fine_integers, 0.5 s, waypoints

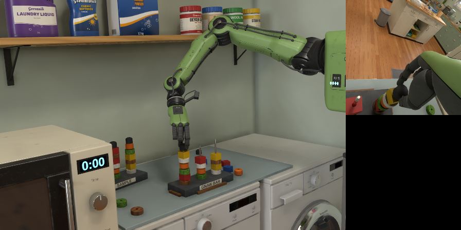R 464 -373 182, 0 0 -100, 43 90 0, 9, tips 5 29 124, 24 61 125, 7 44 70, -10 41 62. Base. Camera 1114 745 508, -47 -86 -17, -87 49 -5
46398,-37309,18233,6920,30634,33,861,506,2869,12427,2388,6082,12523,654,4378,7012,-1029,4129,6236,0,0,0

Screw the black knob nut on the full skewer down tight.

46403,-37291,18275,6932,30632,43,0,1551,2562,12427,1544,6413,12543,652,4374,7018,-1028,4127,6246,-2,0,4
